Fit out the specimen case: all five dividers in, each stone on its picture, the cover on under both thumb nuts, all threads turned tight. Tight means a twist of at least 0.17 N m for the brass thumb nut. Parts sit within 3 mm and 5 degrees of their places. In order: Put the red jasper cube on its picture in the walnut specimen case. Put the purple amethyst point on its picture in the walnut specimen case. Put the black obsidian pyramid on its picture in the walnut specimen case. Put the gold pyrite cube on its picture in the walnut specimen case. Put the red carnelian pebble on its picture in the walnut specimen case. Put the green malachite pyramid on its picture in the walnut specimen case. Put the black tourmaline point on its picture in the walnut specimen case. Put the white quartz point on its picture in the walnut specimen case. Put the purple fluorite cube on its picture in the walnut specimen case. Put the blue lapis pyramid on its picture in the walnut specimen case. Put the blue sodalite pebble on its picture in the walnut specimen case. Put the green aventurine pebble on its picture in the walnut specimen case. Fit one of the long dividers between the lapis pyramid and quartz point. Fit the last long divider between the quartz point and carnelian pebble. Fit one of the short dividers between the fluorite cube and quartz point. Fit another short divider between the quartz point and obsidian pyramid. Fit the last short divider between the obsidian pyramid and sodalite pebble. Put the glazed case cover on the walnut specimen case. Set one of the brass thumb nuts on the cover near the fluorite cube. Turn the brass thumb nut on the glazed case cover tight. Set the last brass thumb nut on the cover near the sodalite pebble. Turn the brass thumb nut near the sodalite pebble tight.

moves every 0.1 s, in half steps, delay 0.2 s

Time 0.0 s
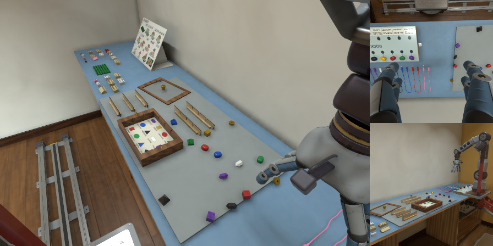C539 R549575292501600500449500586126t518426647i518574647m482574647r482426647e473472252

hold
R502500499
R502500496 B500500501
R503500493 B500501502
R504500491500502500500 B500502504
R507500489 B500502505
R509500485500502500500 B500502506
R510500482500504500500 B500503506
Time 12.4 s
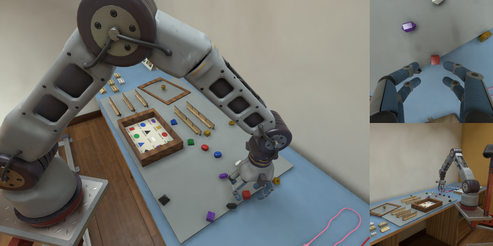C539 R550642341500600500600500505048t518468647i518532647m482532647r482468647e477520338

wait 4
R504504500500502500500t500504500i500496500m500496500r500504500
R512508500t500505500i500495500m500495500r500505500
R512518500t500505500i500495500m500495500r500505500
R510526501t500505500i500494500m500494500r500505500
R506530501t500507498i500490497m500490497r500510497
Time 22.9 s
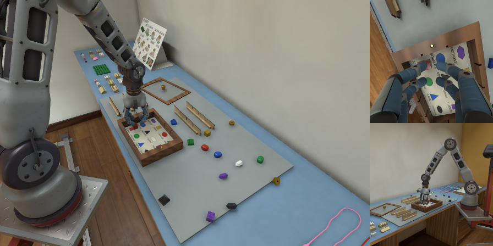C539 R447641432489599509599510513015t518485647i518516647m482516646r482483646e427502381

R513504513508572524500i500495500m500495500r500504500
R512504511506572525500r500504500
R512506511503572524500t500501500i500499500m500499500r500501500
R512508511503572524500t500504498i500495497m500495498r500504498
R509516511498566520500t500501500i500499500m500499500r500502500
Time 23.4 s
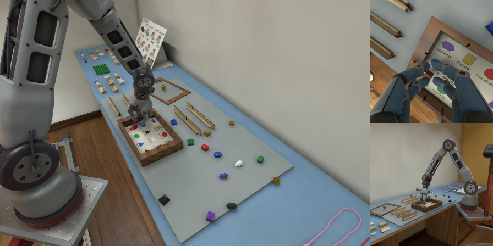C539 R450643437478594527576533444004t518490647i518510647m482510646r482488646e434503380

R505522508495556515500
R500528504495534508500t500498501m500502501
R497530499
R493518497
R490506495
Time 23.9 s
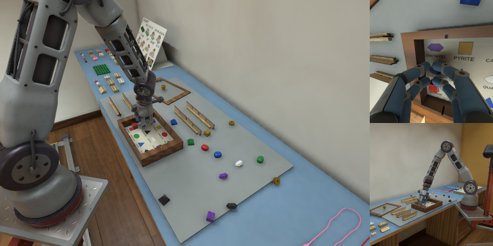C539 R451649438480593532550538422003t518490647i518509647m482509646r482491646e438507383

R489500493
R487500491r500499501
R487500491
R489500493
R487500494
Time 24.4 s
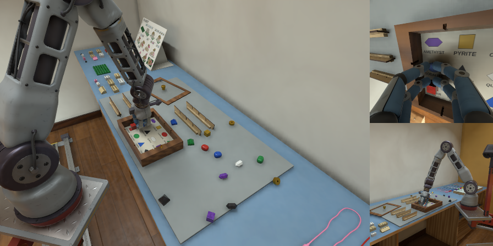C539 R448649436480593532550538422003t518490647i518509647m482509646r482490647e437506383

R487500494
R492500495
hold
hold
hold
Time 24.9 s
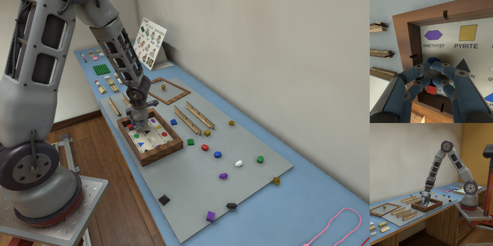C539 R446649435480593532550538422003t518490647i518509647m482509646r482490647e436506383

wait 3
R497500499
R494500499500498500500
R494500499500496500500
hold
R497500499500498500500
R498500501
R504494502
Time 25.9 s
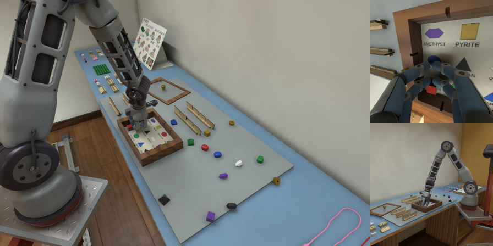C539 R445649434479593531552538423003t518490647i518509647m482509646r482491647e435505383

R508486505
R510472505
R510464505
R508468505
R505478504
